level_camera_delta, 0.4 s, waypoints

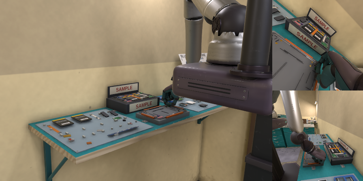R 177 338 1198, 0 100 0, -69 0 73, 0, tips 17 42 106, 20 51 107, 6 45 64, -10 42 57, -22 41 52. Base. Camera 355, 1 21 98, 100 -3 0

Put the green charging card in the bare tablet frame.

R501478502500500500500t506526478i506476479m500500499r500501499l500501499 B500500500
